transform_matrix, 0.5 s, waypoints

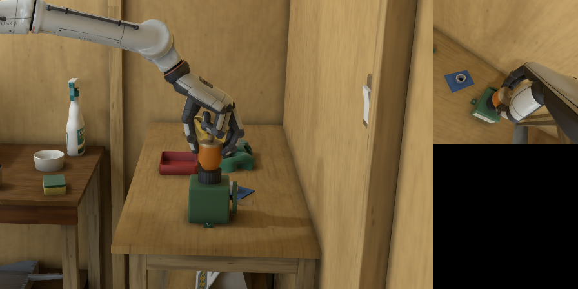R 713 26 184, 0 0 -100, 97 -22 0, 49, tips 21 32 177, 34 102 178, 9 102 178, -14 59 81, -31 59 74. Camera 398 -1622 726, 19 93 -30, 98 -19 3
matrix: 0.224 0.975 0.000 0.713 0.975 -0.224 0.003 0.026 0.003 -0.001 -1.000 0.184; gripper: 0.049; thumb: 0.021 0.032 0.177; index: 0.034 0.102 0.178; middle: 0.009 0.102 0.178; ring: -0.014 0.059 0.081; little: -0.031 0.059 0.074

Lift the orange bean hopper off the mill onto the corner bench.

matrix: 0.254 0.967 -0.002 0.702 0.967 -0.254 -0.004 0.021 -0.004 -0.001 -1.000 0.215; gripper: 0.034; thumb: 0.025 0.074 0.163; index: 0.031 0.080 0.173; middle: 0.008 0.082 0.170; ring: -0.015 0.060 0.080; little: -0.030 0.059 0.073
